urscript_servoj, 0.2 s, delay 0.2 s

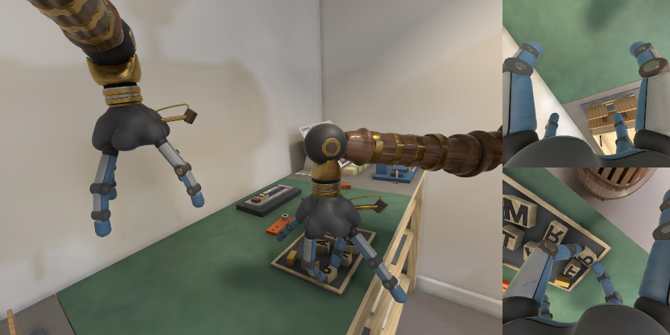R joints 25 -2 -56 102 -2 -100 -39, 458 1 34, 0 0 -100, 34 94 0, 36, tips 0 -27 179, 146 0 158, 0 28 178, -146 0 157. L joints 40 69 -91 84 71 -82 55, 760 194 248, 4 -8 -100, -98 -18 -2, 195, tips 0 110 179, 110 0 179, 0 -110 179, -110 0 179. Torso joints 606. Base. Camera 343 473 401, 51 -83 -25, -86 -50 -10
servoj([0.4312, -0.0430, -0.9729, 1.7737, -0.0402, -1.7473, -0.6846]) # right
rq_move(208) # right
set_thumb([0.000, -0.027, 0.179]) # right
set_index([0.146, 0.000, 0.158]) # right
set_middle([0.000, 0.028, 0.178]) # right
set_ring([-0.146, 0.000, 0.157]) # right
servoj([0.6996, 1.2022, -1.5937, 1.4685, 1.2331, -1.4276, 0.9632]) # left
rq_move(0) # left
set_thumb([0.000, 0.110, 0.179]) # left
set_index([0.110, 0.000, 0.179]) # left
set_middle([0.000, -0.110, 0.179]) # left
set_ring([-0.110, 0.000, 0.179]) # left
set_torso([0.606])
set_base([0.000, 0.000, 0.0000])

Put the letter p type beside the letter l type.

servoj([0.4288, -0.0399, -0.9742, 1.7988, -0.0373, -1.7742, -0.6815]) # right
rq_move(233) # right
set_thumb([0.000, -0.018, 0.175]) # right
set_index([0.141, 0.000, 0.162]) # right
set_middle([0.000, 0.017, 0.173]) # right
set_ring([-0.142, 0.000, 0.161]) # right
set_base([0.000, 0.000, -0.0004])
